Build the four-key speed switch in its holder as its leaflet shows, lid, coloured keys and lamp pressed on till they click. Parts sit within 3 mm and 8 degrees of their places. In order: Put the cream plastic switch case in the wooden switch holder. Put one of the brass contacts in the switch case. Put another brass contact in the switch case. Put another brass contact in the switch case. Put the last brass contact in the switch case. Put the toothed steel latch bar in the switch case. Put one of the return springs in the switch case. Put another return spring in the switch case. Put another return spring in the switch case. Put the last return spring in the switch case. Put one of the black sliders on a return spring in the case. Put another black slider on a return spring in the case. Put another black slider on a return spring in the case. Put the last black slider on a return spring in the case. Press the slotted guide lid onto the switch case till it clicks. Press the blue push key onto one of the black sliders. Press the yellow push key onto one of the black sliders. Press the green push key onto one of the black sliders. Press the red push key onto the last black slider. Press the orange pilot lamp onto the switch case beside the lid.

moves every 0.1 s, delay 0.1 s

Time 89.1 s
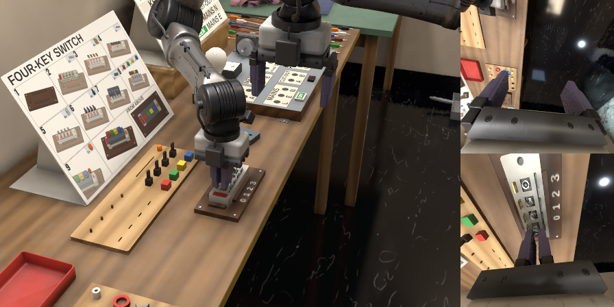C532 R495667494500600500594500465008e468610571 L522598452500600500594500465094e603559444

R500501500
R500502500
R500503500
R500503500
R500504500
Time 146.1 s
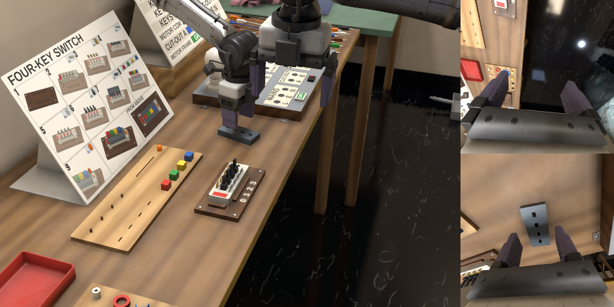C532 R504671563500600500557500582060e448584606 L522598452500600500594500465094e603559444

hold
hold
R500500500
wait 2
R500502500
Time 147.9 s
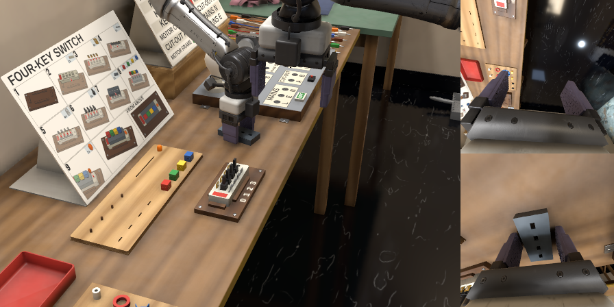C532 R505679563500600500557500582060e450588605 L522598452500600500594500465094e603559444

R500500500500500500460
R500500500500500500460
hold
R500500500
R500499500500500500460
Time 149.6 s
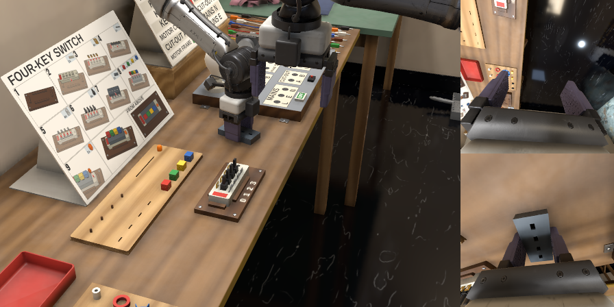C532 R505679563500600500557500582044e450588605 L522598452500600500594500465094e603559444

R500481500
R499476500
R499474500
R499475498500501500500
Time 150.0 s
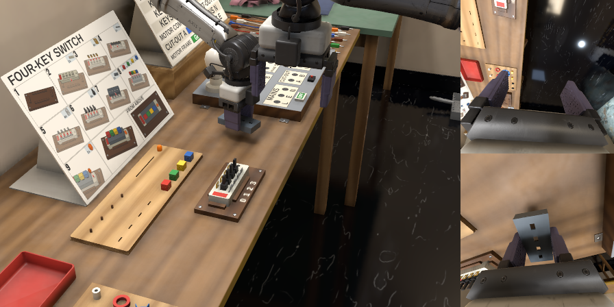C532 R505670563500600500557500582044e448584606 L522598452500600500594500465094e603559444

R500478495500503500500
R499483490500506500500
R499488485500510500500
R498493479500514500500
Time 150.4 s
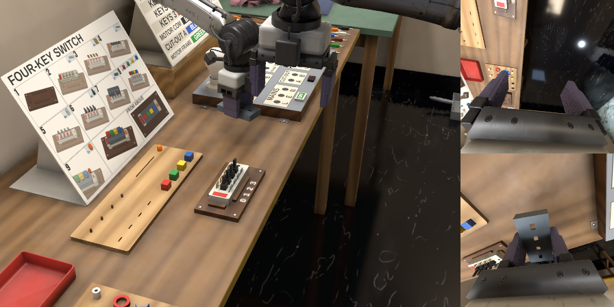C532 R504661559500600500564500577044e445581605 L522598452500600500594500465094e603559444

R498497475500516500500
R498500474500517500500
R498500474500517500500
R497500473500517500500
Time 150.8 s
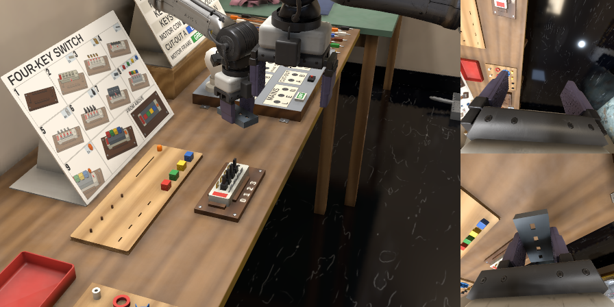C532 R503660550500600500579500561044e447585603 L522598452500600500594500465094e603559444

R497500473500517500500
R497500473500517500500
R498500473499517500500
R498500474500517500500
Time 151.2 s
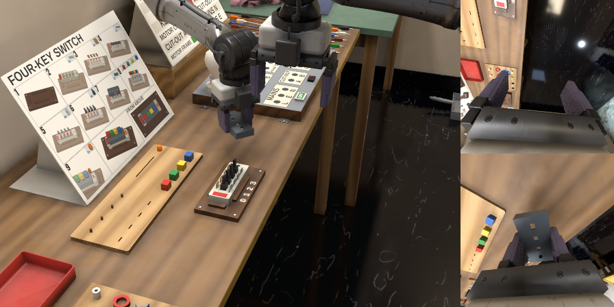C532 R502660537500600500593500536044e451592598 L522598452500600500594500465094e603559444

R498500474500518500500
R497500473500518501500
R497500473500517500500
R497500473500517500500
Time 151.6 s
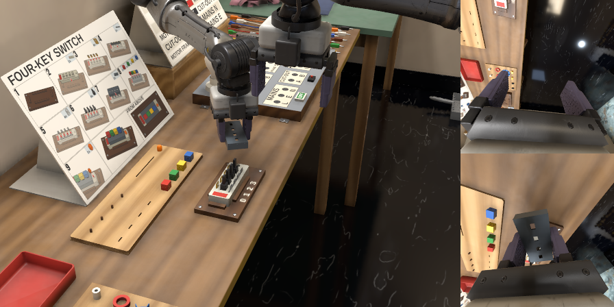C532 R501660527500600500599500514044e455597594 L522598452500600500594500465094e603559444

R497500474500517500500
R498500474499517500500
R498500474499517501500
R498502475500516501500
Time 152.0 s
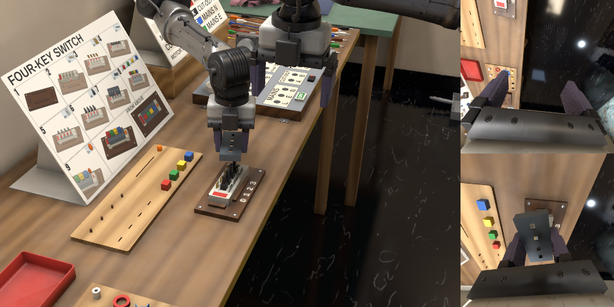C532 R500660514500600500599500485044e462604587 L522598452500600500594500465094e603559444

R498503477500514500500
R498506482500511500500
R498508488500508500500
R499509493500505500500
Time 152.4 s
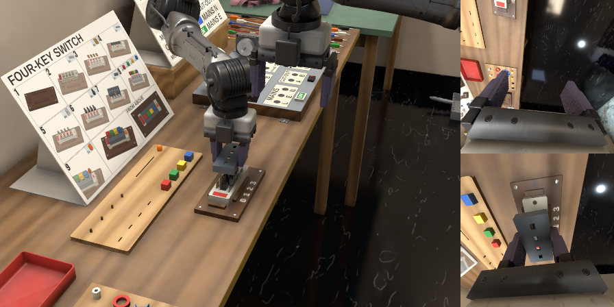C532 R499662507500600500595500469044e466608582 L522598452500600500594500465094e603559444

R500509496500503500500
R500507498
R500504499
R500502500
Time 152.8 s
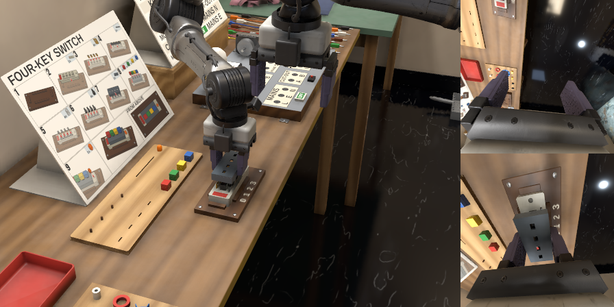C532 R499666505500600500594500465044e469609580 L522598452500600500594500465094e603559444

hold
hold
R500500500
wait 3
R500501500
R500503500
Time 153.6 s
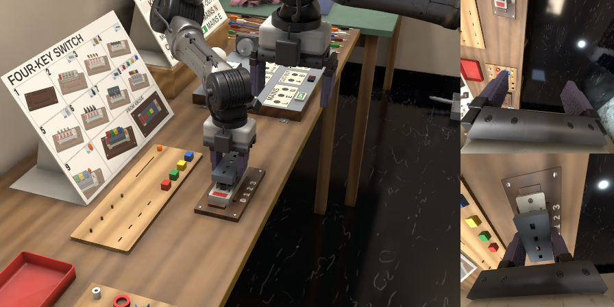C532 R499666505500600500594500466044e469609580 L522598452500600500594500465094e603559444

R500504500
R500505500e498499499
R500505500
R500505500
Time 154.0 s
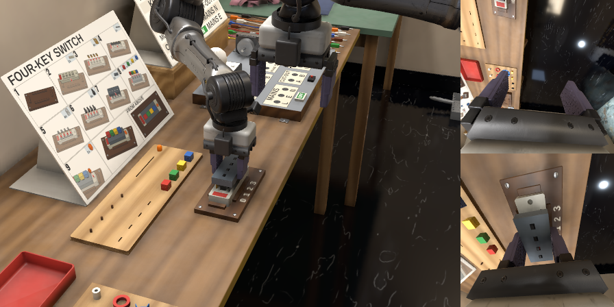C532 R499668505500600500594500466044e468609580 L522598452500600500594500465094e603559444

R500505500
R500505500
R500504500
R500504500
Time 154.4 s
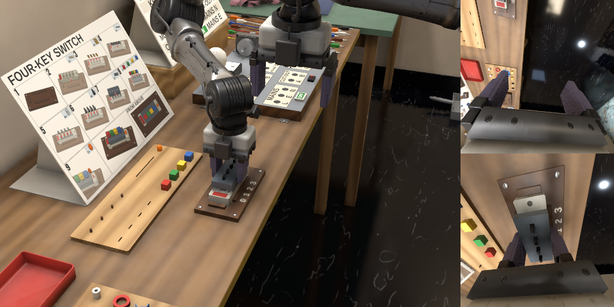C532 R499670505500600500594500466044e469610580 L522598452500600500594500465094e603559444

R500505500
R500504500
hold
R500500500
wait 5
R500502500
R500504501
R500505501
R500507501
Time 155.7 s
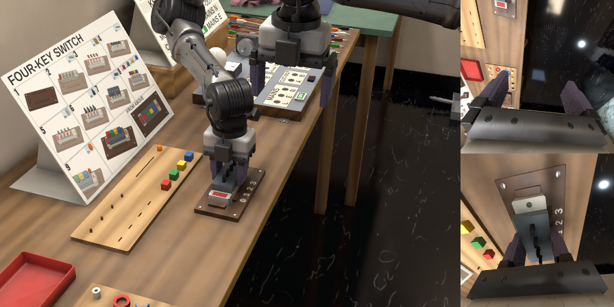C532 R499671505500600500594500466044e469610580 L522598452500600500594500465094e603558444

R500509501
R500510501
R500510501
R500509501
R500506501
R500503501
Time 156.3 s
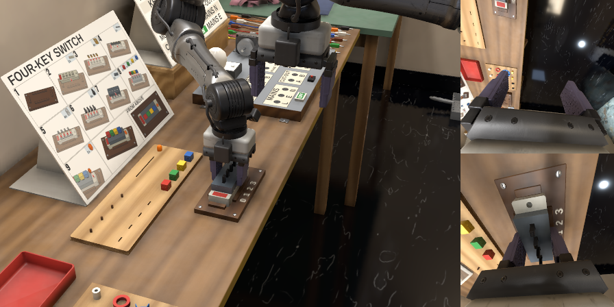C532 R499672505500600500594500466044e470610580 L521598452500600500594500465094e603559444

R500502501
R500501501
R500500501
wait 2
R500500500500500500510
hold
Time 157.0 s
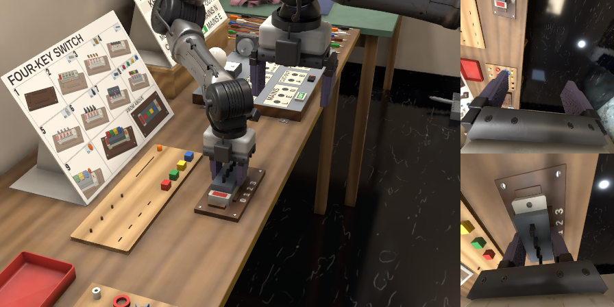C532 R499671505500600500594500465044e469610580 L522598452500600500594500465094e603559444

hold
hold
hold
R500500500
R500498500
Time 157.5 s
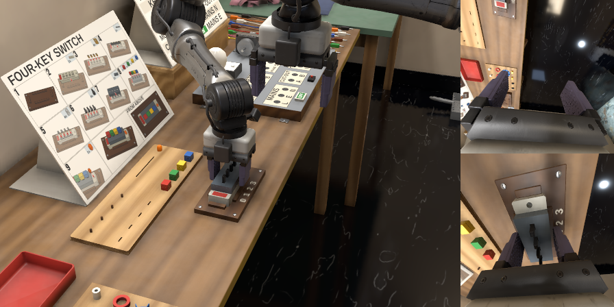C532 R499671505500600500594500465054e469610580 L522598452500600500594500465094e603559444

R500494500
R500488501
R499481501
R496478505
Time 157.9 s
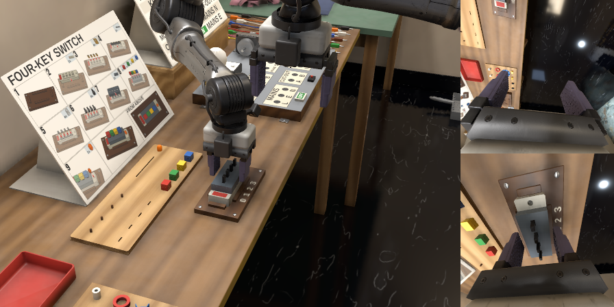C532 R499668505500600500594500466054e469609580 L522598452500600500594500465094e603559444

R490482510
R482489519500500500472
R475495527
R471498532
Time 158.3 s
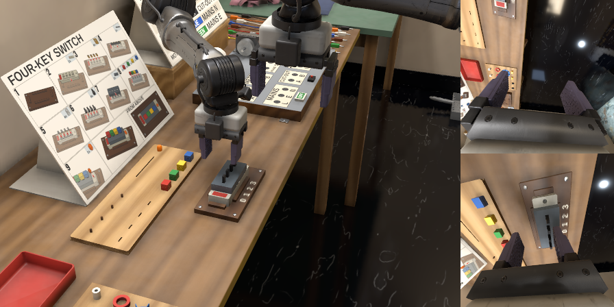C532 R493661511500600500594500465054e464606585 L522598452500600500594500465094e603559444

R469500533
R471501531
R474503528500501500500
R480506522
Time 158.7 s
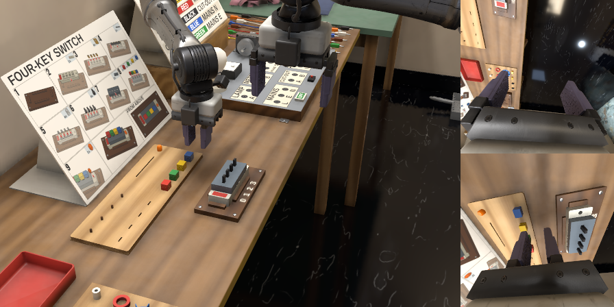C532 R480661525500600500594500465026e454595598 L522598452500600500594500465094e603559444

R486511515
R492513509
R496514504
R499512501
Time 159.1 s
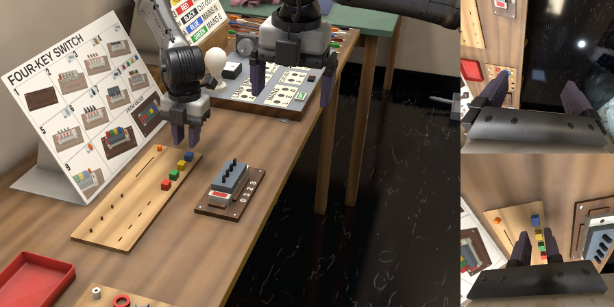C532 R475666531500600500594500465026e452590603 L522598452500600500594500465094e603559444

R500509500
hold
R500502500
hold
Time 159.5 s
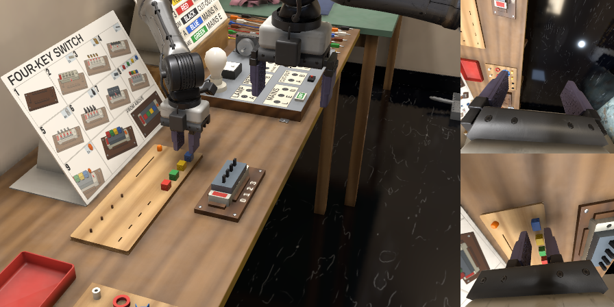C532 R475669531500600500594500465026e453591603 L522598452500600500594500465094e603559444

hold
hold
R499502500
R500506500
R500511500
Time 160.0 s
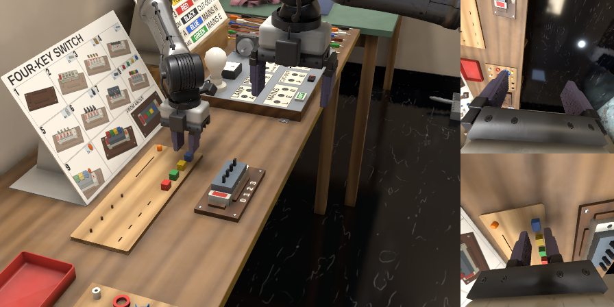C532 R475670531500600500594500465026e453592603 L522598452500600500594500465094e603559444

R500513500
R500513500
R501511500
R501508501
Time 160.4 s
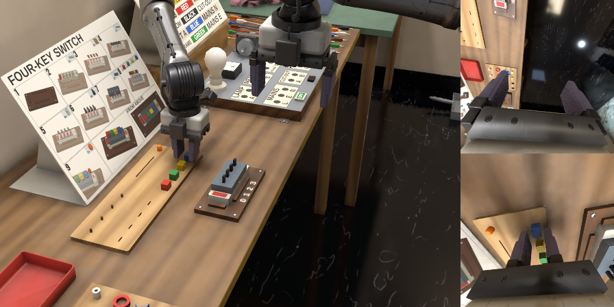C532 R475674531500600500594500465026e455593602 L522598452500600500594500465094e603559444

R500505501
hold
hold
R500500499500500500474
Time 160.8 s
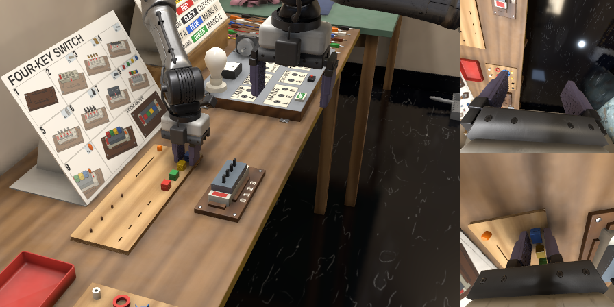C532 R475677531500600500594500465026e456594602 L522598452500600500594500465094e603559444

hold
R500500500
hold
hold
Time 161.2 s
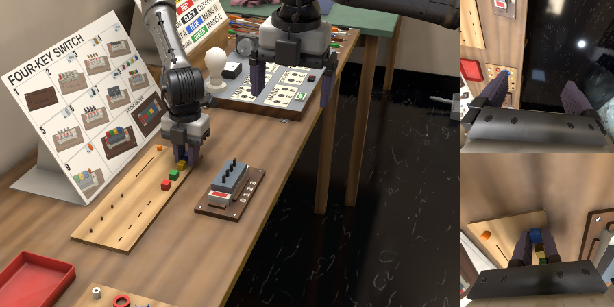C532 R475677531500600500594500465016e456595602 L522598452500600500594500465094e603559444

hold
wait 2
R500497500
R500493500
R500487500
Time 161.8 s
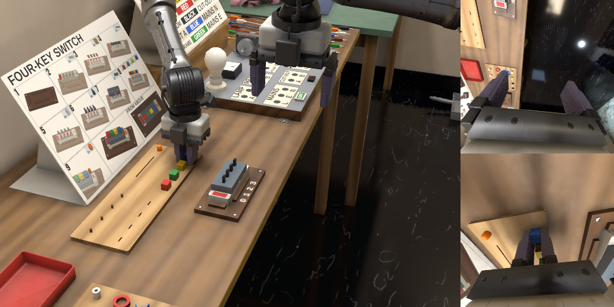C532 R475676531500600500594500465016e455594602 L522598452500600500594500465094e603559444

R500483500
R500479500
R501477499
R503478497
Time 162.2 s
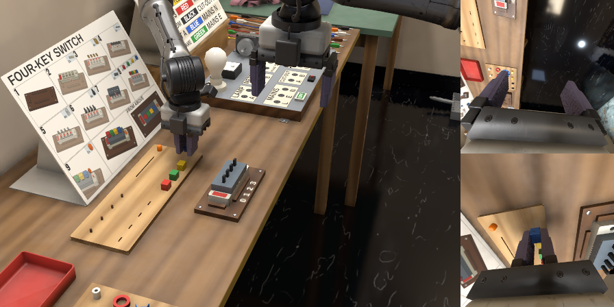C532 R475669531500600500594500465015e453591603 L522598452500600500594500465094e603559444

R507481494
R514485489
R520490484
R527495479
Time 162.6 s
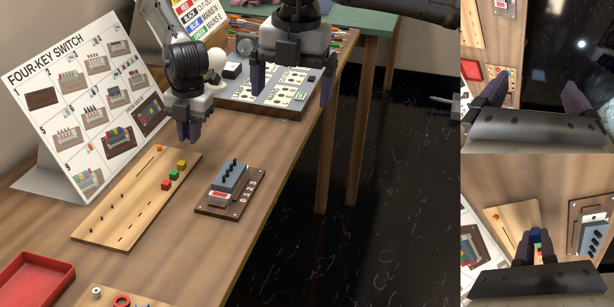C532 R478661528500600500593500465015e452591602 L522598452500600500594500465094e603559444

R531497475500499500500
R532498474
R529500476
R525502480
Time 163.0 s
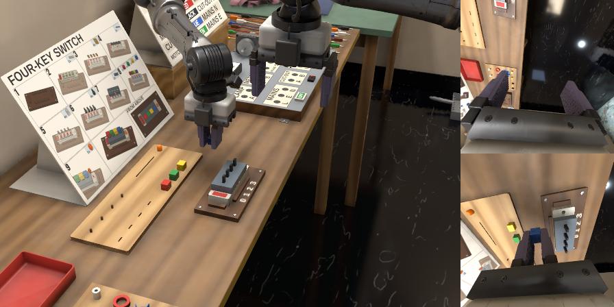C532 R490659518500600500594500465015e459601593 L522598452500600500594500465094e603559444

R520504484
R514505489
R509506493
R505505497
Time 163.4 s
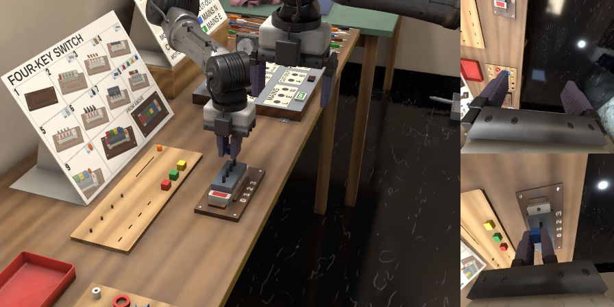C532 R499661511500600500594500465015e466607586 L522598452500600500594500465094e603559444

R501503499
R500502500
hold
hold
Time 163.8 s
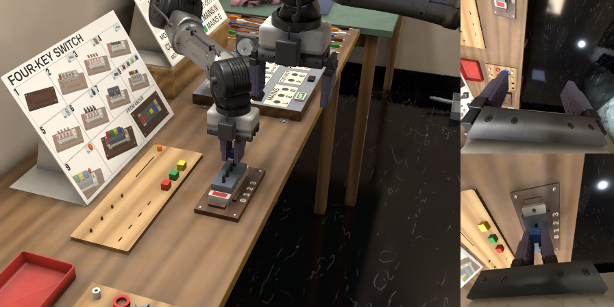C532 R500662510500600500594500465015e468608585 L522598452500600500594500465094e603559444

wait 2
R500501500
R500503500
R500504500500501500500
R500504500
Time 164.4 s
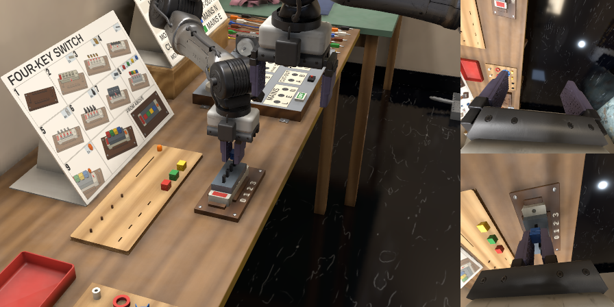C532 R500663510500600500594500465015e468608585 L522598452500600500594500465094e603559444

R500504500
R500504500
R500504500
R500503500
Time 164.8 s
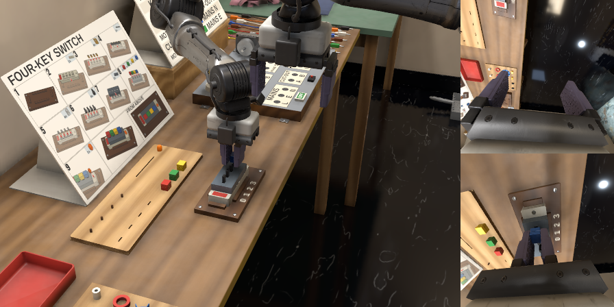C532 R500665510500600500593500465015e468609585 L522598452500600500594500465094e603559444

hold
hold
R500503500
R500505500
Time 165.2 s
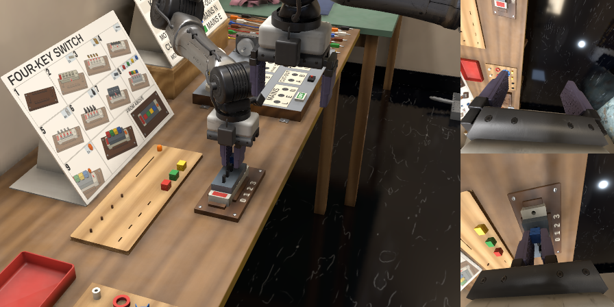C532 R500665510500600500593500465015e468609585 L522598452500600500594500465094e603559444

R500506501
R500507501
hold
hold
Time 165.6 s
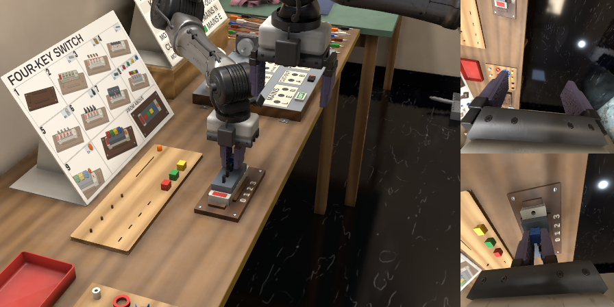C532 R500665510500600500593500465015e469609585 L522598452500600500594500465094e603559444

R500504501
R500502501
R500501501
R500500501
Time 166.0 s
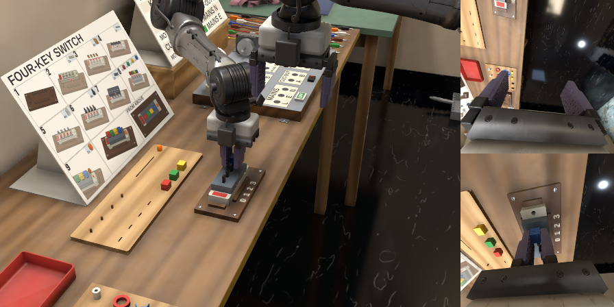C532 R500665510500600500594500465015e469609585 L522598452500600500594500465094e603559444

hold
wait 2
R500500500500500500510
R500500500500500500507
hold
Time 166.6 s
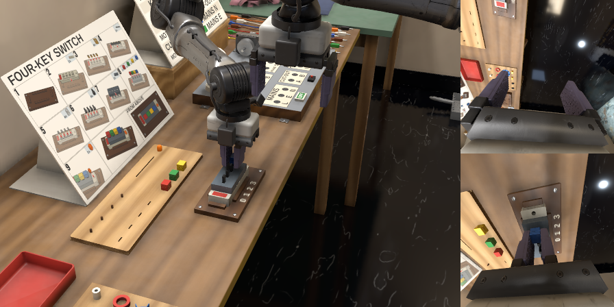C532 R500665510500600500593500465015e468609585 L522598452500600500594500465094e603559444

hold
hold
hold
R500498500
R500495500
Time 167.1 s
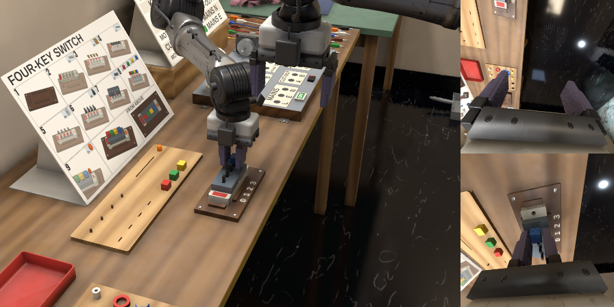C532 R500665510500600500593500465022e468609585 L522598452500600500594500465094e603559444

R497490501
R493485502
R485486506500500500503e484489505
R475491510
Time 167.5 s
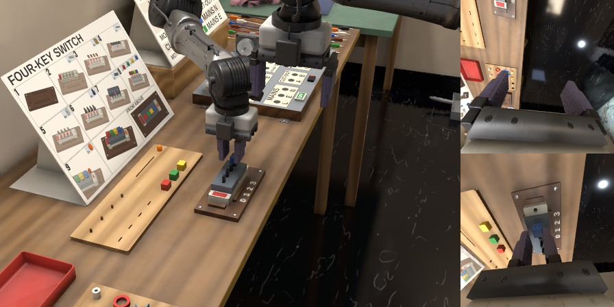C532 R498660511500600500593500464022e465606587 L522598452500600500594500465094e603559444

R467496513
R463499514
R462500514
R463501514
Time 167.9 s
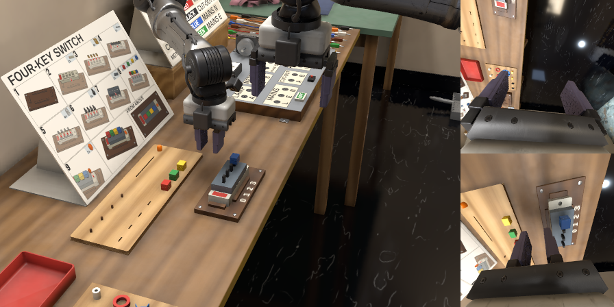C532 R486659516500600500594500465025e457600591 L522598452500600500594500465094e603559444

R469504512
R478508509
R486512505
R493515502
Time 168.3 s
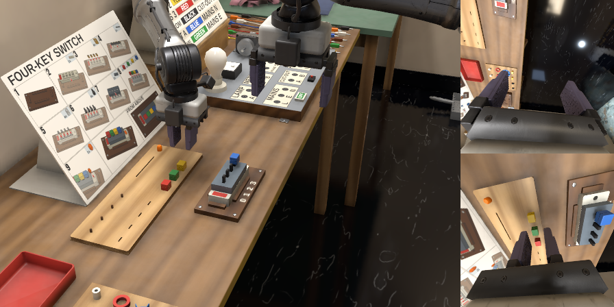C532 R473660521500600500594500465025e451592597 L522598452500600500594500465094e603559444

R498515501
R500514501
R500511500
R500507500
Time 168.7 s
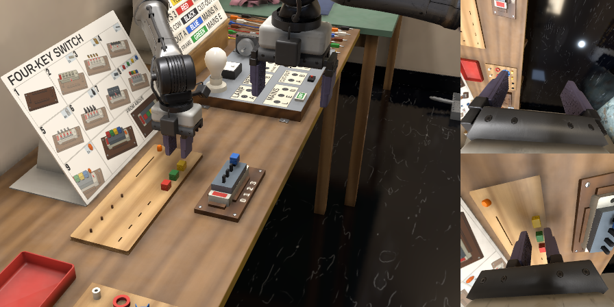C532 R471667522500600500593500465025e453594597 L522598452500600500594500465094e603559444

hold
R500501500
hold
hold
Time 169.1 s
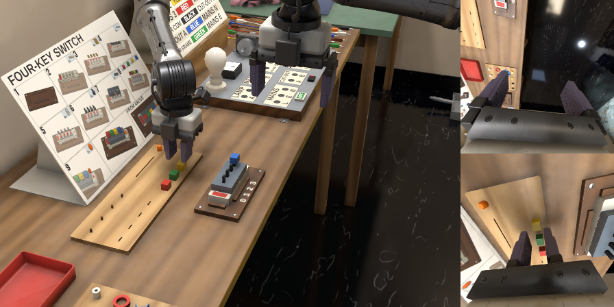C532 R471669522500600500594500465025e453594596 L522598452500600500594500465094e603559444

R500500500
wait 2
R500503500
R500507500
R500511500
R500513500
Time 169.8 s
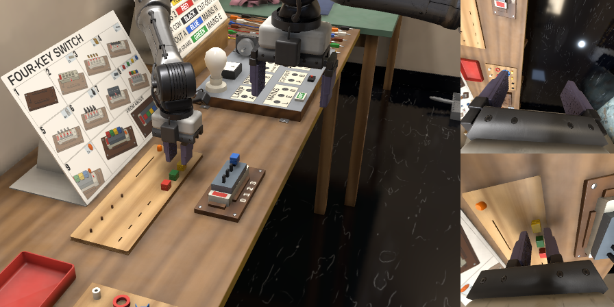C532 R471671522500600500594500465025e454595596 L522598452500600500594500465094e603559444

R500513500
R500512500
R500508500
R500505500
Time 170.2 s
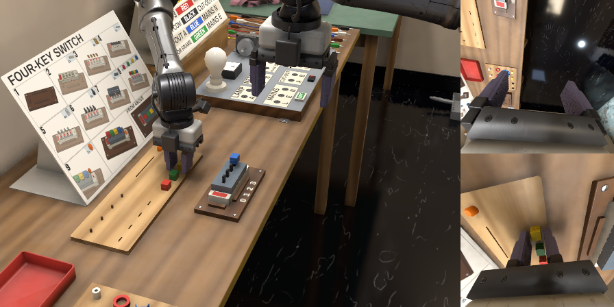C532 R471676522500600500594500465025e456597595 L522598452500600500594500465094e603559444

hold
hold
R500500500500500500475
hold
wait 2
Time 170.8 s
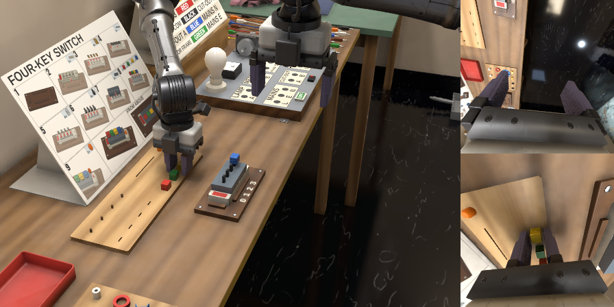C532 R471677522500600500594500465025e456598595 L522598452500600500594500465094e603559444

hold
hold
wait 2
R500497500
R500493500
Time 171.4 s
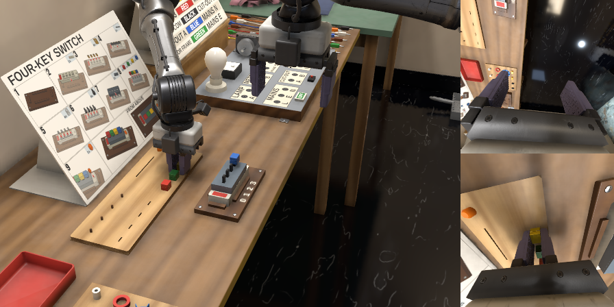C532 R471677522500600500594500465016e456598595 L522598452500600500594500465094e603559444

R500487500
R500481500
R500477500
R500476500
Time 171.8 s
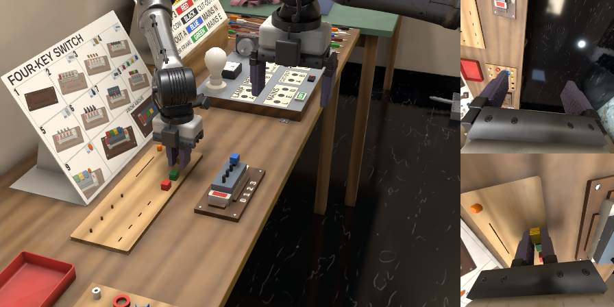C532 R471671522500600500594500465015e454596596 L522598452500600500594500465094e603559444

R502476499
R506478496
R513484492
R521489487
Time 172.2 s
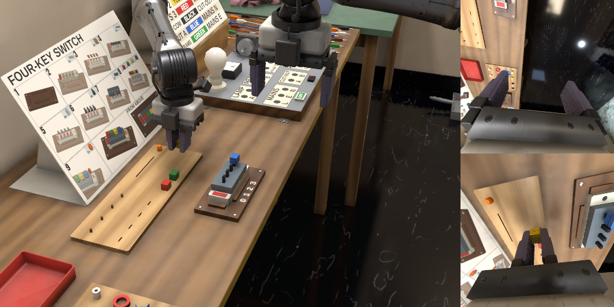C532 R472661521500600500594500465015e451593597 L522598452500600500594500465094e603559444

R529494483
R534497479
R536500478
R534502480
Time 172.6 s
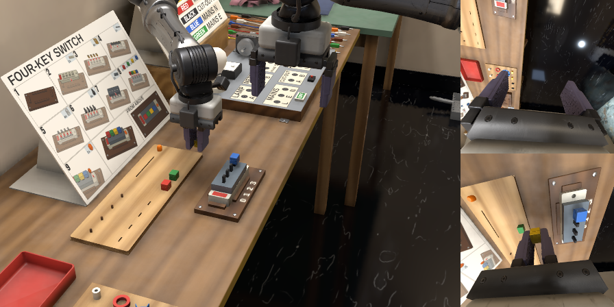C532 R486658513500600500594500465015e459602588 L522598452500600500594500465094e603559444

R528504484
R521506487
R514507491
R510507495
